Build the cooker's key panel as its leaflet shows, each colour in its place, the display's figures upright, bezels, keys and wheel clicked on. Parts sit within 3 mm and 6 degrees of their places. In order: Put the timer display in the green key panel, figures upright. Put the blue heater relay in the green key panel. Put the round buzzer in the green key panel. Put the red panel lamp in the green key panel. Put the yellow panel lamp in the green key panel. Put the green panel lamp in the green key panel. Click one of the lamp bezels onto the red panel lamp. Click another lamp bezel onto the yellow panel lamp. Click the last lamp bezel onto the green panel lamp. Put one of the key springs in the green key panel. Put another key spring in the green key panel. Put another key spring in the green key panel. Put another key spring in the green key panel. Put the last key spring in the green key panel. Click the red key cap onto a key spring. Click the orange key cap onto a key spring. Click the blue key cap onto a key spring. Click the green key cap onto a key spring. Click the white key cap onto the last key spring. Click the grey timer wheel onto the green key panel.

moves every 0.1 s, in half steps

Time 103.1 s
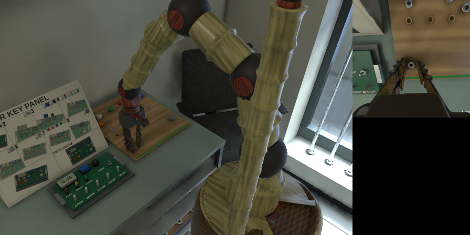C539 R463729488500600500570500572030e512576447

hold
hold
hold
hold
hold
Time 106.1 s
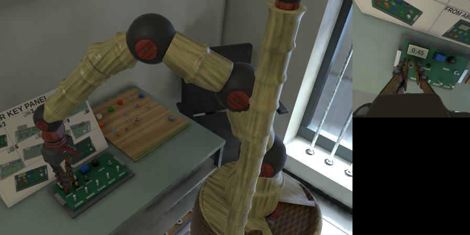C539 R411717430500600501542499591016e490579416

R489504486
R498504494498498501500
hold
hold
hold
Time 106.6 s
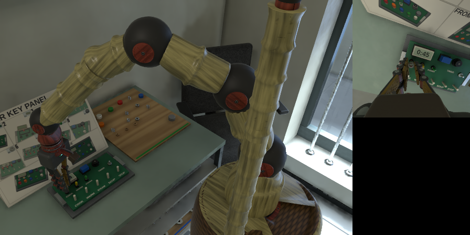C539 R409718428500600500541500591016e489580415

R503498500
R503502500
R503508500
R503512500
R503514500
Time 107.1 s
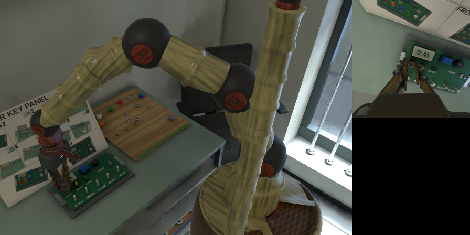C539 R410720428500600500541500591016e488581415

R503514500
R503514500
R503514500
R503516500
R503522500
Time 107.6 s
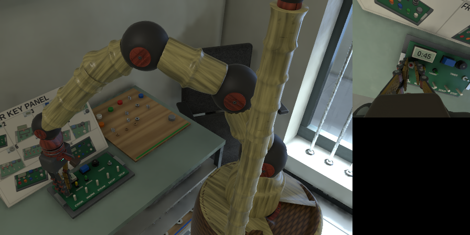C539 R409723428500600500541500591016e486583416

R503524500
R503526500
hold
hold
R503510500
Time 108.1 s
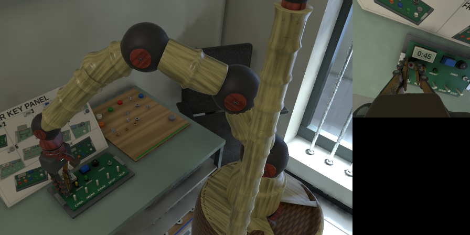C539 R409723428500600500541500591016e485584416

R503498500
R503494500
R503490500
hold
hold
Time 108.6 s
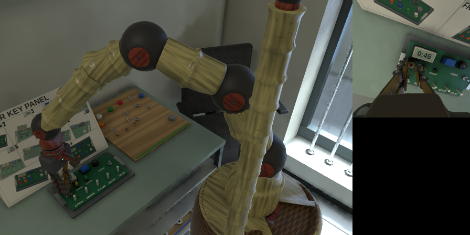C539 R409723428500600500541500591016e487583416

R503492500
R503494500
hold
hold
R503494500500500500510
R503494500500500500509
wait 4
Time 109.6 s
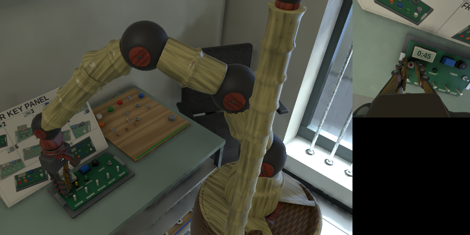C539 R410723428500600500541500591024e487583416

hold
hold
R503492500
R503484500
R504474502501500502505
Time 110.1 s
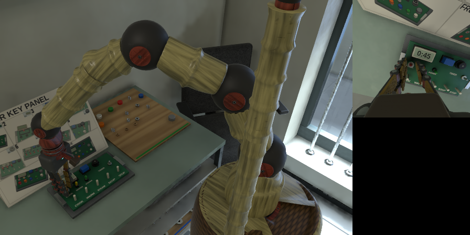C539 R409722428500600500541500591025e487582416

R508470507
R516472521
R528480539
R542490558
R553494576
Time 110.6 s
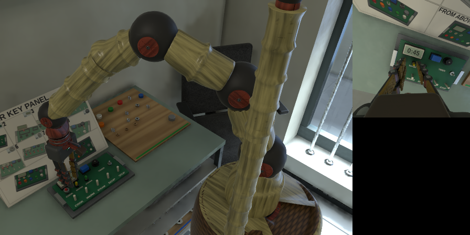C539 R415717436500600500541500591030e493578419

R558496589
R559496594
R557496595
R553496596
R551496597
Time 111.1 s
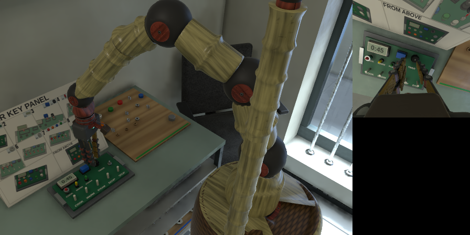C539 R429717461499600500541501591030e500575430

R550498598
R548498599
R546496600
R542496601
R539496601500500500500
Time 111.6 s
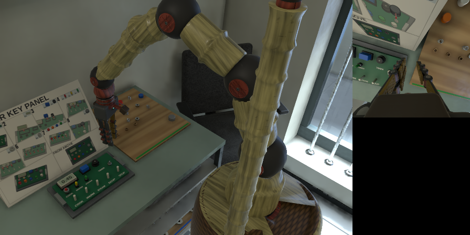C539 R441717488499600500541501591030e506576443

R539498601
R538498602
R533496603
R532496604
R530496605
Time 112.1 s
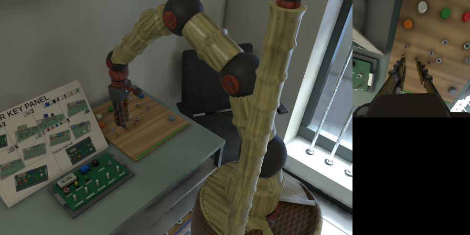C539 R450717515499600499541501591030e509581458

R528496607
R526496606
R523498606
R520502603
R519508594
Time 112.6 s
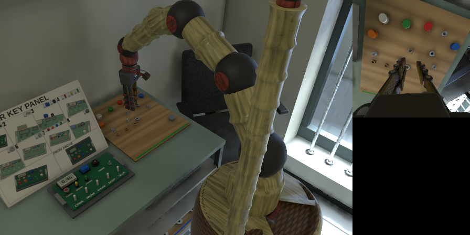C539 R456717541500600499541501591030e511591473

R515514579
R509514564
R506512544
R503504528
R503500513
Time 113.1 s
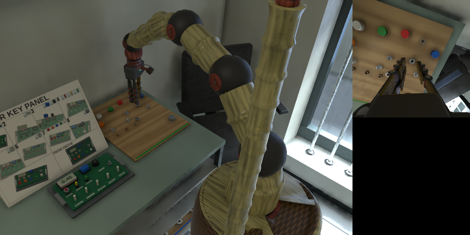C539 R459721560500600499541501591030e511602482

R501496504
hold
hold
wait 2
R499496496
hold
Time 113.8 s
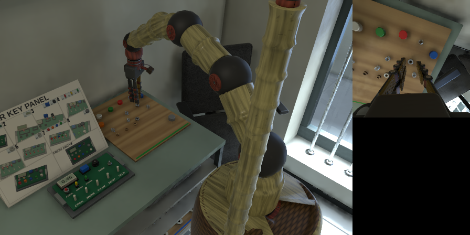C539 R459721561500600500541500591030e511602482

hold
R502498496
hold
hold
R500502497
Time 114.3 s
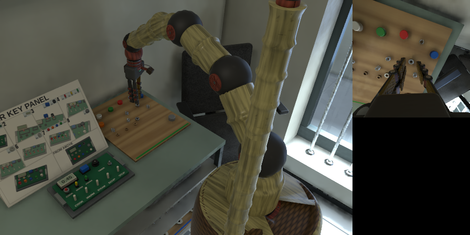C539 R459721560500600500541500591030e511602482

R502508496
R504520495
R503526498
R503526498
R502518499
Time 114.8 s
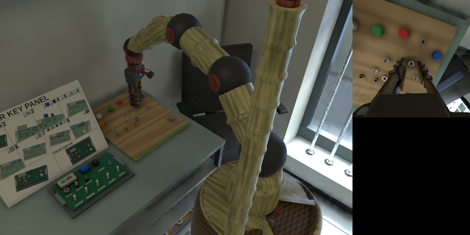C539 R459726560500600500541501591030e510605483

R500510497
R500506497
hold
hold
R502496499500500500479
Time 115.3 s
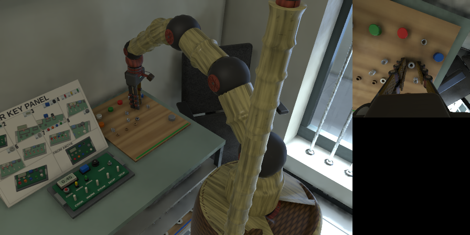C539 R459729560500600500541500591030e510606484

hold
hold
R500496497
hold
hold
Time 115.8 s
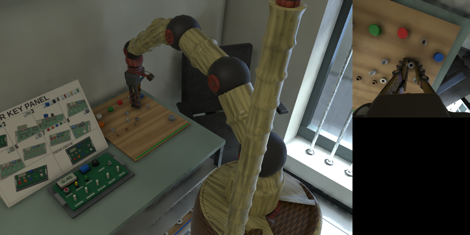C539 R459729560500600500541501591017e510606484

hold
hold
hold
hold
hold
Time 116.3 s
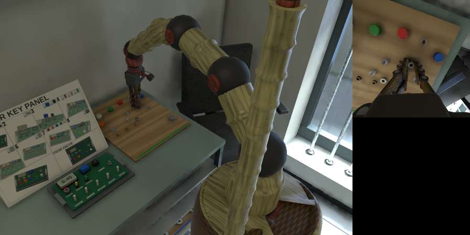C539 R459729560500600500541501591016e510606484

R500488497
R500478497
R501464494
R502454489
R498452471
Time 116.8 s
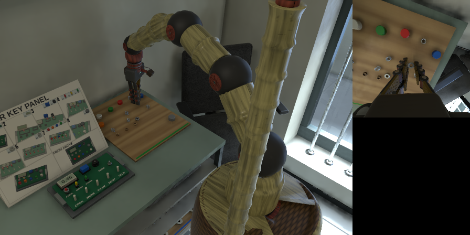C539 R459722558499600500541500591015e511602482

R498460451
R494470426
R491478409
R487486397
R487492394
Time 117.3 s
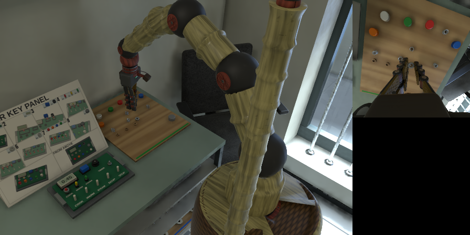C539 R457716536500600500541500591015e511588470

R484496394
R483498395
R478498396
R477498397
R475496398
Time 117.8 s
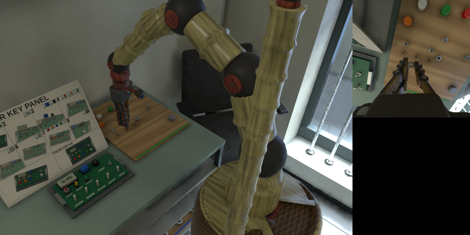C539 R451717509500600500541500591015e510580455

R474496399
R472496401
R469498400
R466496403
R464496404
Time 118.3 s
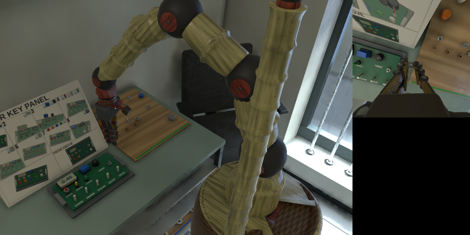C539 R442717482500600500541500591015e506575441

R461496406
R460498405
R457496404
R456496406
R452496408
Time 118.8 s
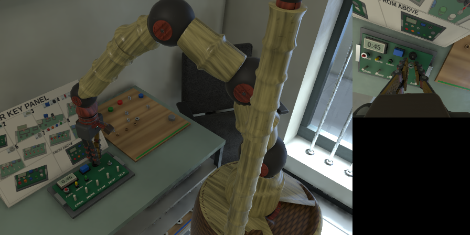C539 R431717459500600500541500591015e501574429

R452496414
R455496421
R459496430
R468498444
R476502458500500500500
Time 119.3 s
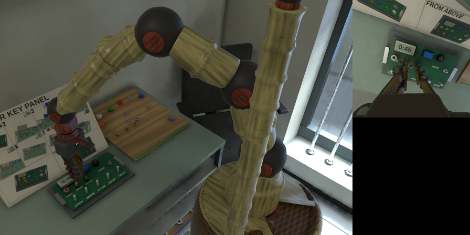C539 R418717438500600500541500591015e495576420

R485504474
R492504486
R498502494
hold
R503496500
hold
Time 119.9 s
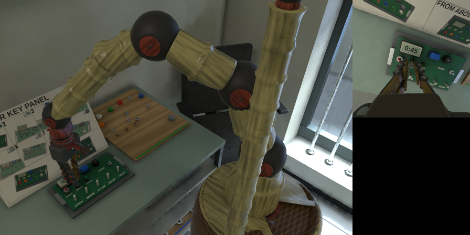C539 R416718435500600500541500591015e493578418

hold
hold
R504496502
R505496504
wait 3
R502498499
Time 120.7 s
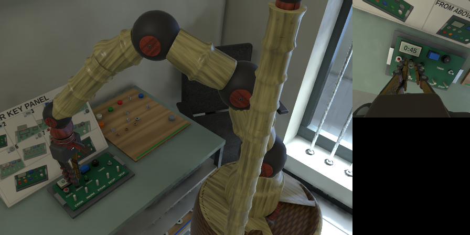C539 R417718435500600500541500591015e493578418

R503502500
R503508500
R503512500
R503514500
R503514500
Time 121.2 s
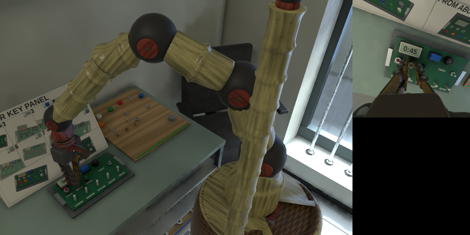C539 R416722435500600500541500591015e491580419

R503514500
R502514499
R503512500
R503516500
R503520500
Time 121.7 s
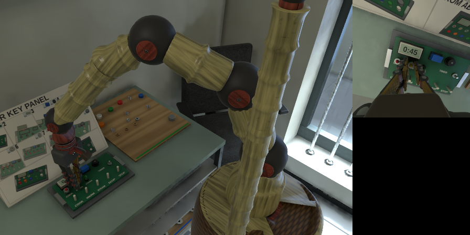C539 R416724435500600500541500591015e490581419

R503522500500500500500
hold
hold
R503508500
R503498500
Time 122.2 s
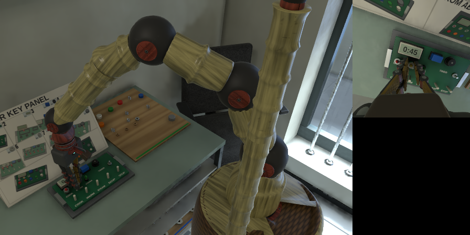C539 R416724435500600500541500591015e490581419

R503494500
R503490500
hold
hold
R503492500
R503494500
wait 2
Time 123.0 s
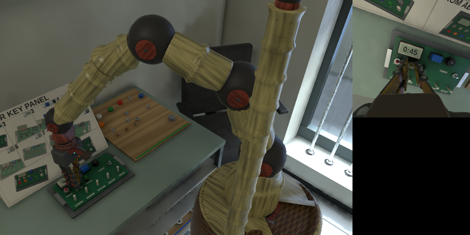C539 R416724435500600500541500591015e491581419

R503494500500500500510
R503494500500500500509
hold
hold
hold
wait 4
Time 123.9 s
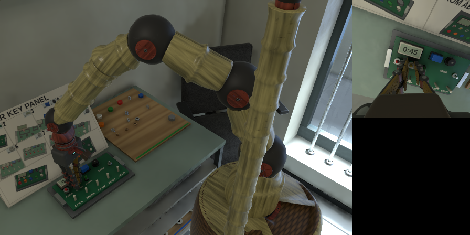C539 R416723435500600499541501591018e491580419

hold
hold
hold
R503492500
R503484500
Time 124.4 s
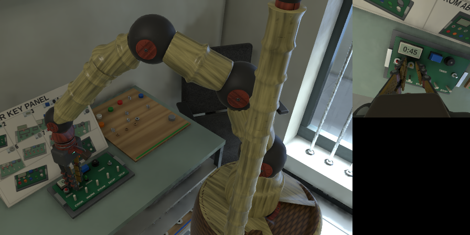C539 R416723435500600500541500591025e491580419

R503476500501502502505
R507470502
R512472509500506500500
R517478522500514500500
R527486535500522500500
